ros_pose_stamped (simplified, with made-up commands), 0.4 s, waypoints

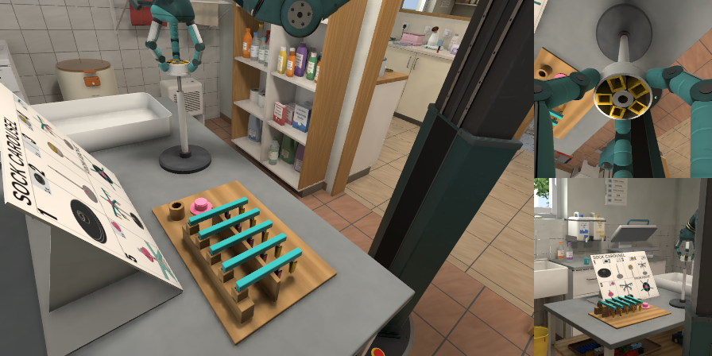R 620 -19 273, 0 1 -100, -64 -77 -1, 52, tips 0 -34 152, 30 17 152, -30 17 152. Base. Camera 378 701 449, -1 -83 -56, -99 -5 9
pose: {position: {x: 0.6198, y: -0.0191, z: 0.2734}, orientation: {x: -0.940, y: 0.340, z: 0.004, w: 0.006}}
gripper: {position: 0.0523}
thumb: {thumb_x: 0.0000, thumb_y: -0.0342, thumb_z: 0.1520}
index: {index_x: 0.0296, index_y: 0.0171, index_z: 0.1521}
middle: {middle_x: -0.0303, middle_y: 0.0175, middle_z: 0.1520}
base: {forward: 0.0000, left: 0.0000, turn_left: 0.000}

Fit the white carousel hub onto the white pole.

pose: {position: {x: 0.6201, y: -0.0191, z: 0.2677}, orientation: {x: -0.940, y: 0.340, z: 0.000, w: 0.002}}
gripper: {position: 0.0380}
thumb: {thumb_x: 0.0000, thumb_y: -0.0238, thumb_z: 0.1489}
index: {index_x: 0.0146, index_y: 0.0101, index_z: 0.1471}
middle: {middle_x: -0.0153, middle_y: 0.0105, middle_z: 0.1470}
base: {forward: 0.0005, left: 0.0000, turn_left: 0.001}
